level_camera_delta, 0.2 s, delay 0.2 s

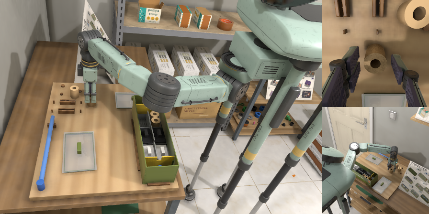R -179 703 878, 0 100 0, -18 0 98, 49. Base. Camera 779, 10 63 77, 99 -16 0

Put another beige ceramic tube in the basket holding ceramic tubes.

R500500500500500500451 B500500500
